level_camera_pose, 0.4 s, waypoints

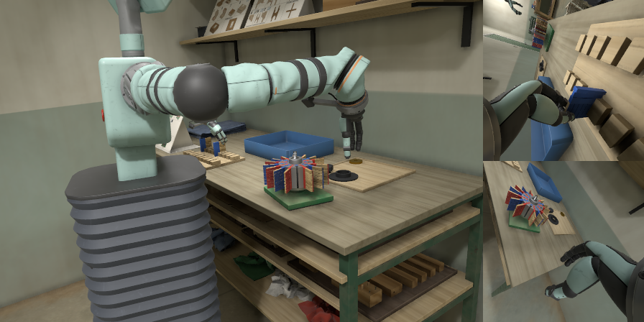R 228 217 814, 0 100 0, 48 0 88, 52, tips 13 7 105, 17 72 105, 4 72 105. L -125 387 1787, 35 91 23, -56 0 83, 4, tips 13 -30 105, 18 -47 106, 3 -47 106. Base. Camera 1286, -2 27 96, 100 8 0
R557554453500600500548500588052t500500500i500500500m500500500 L469597697535591523444500583004t500500500i500500500m500500500 B500500500

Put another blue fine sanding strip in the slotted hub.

R557554454500600500548500588053 L469596697535591523444500583000t501485494i499508497m500505498
